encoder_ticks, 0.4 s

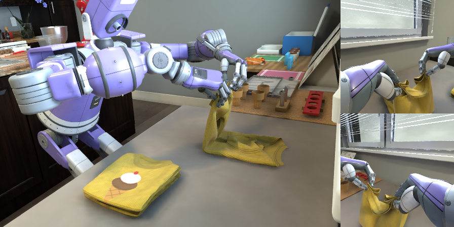R joints 132 53 -86 106 83 -39 51, 605 -67 186, 6 56 -83, 94 25 23, 0, tips 15 43 122, 20 57 125, 4 57 125, -13 53 122. L joints 117 50 -67 107 75 -50 52, 602 60 187, 7 -56 -83, -94 23 -24, 1, tips 15 -40 123, 21 -56 125, 4 -56 125, -13 -52 122. Torso joints 251. Base. Camera 885 -795 442, -48 80 -36, 86 50 -5
3547,2652,1071,3252,2993,1600,2625,0,15,43,122,20,57,125,4,57,125,-13,53,122,3381,2620,1291,3270,2897,1483,2644,1,15,-40,123,21,-56,125,4,-56,125,-13,-52,122,251,0,0,2048

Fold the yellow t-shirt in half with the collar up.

3514,2577,1081,3076,3087,1591,2510,0,17,56,117,20,46,121,5,53,123,-13,52,122,3388,2555,1268,3096,2968,1491,2549,0,16,-45,121,21,-53,124,4,-55,124,-13,-53,122,251,0,0,2048
